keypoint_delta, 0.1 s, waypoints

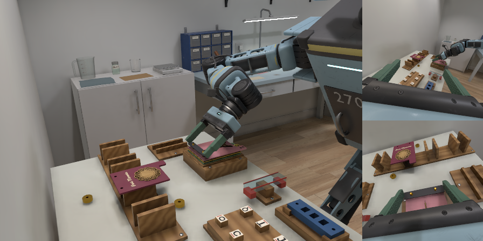R 29 374 794, -72 60 -34, -42 0 91, 99. L 323 165 394, -79 13 59, 61 17 77, 110. Base. Camera 451, -2 35 94, 100 6 0

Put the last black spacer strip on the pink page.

R499500499496500508505500490 L500500500 B500500500
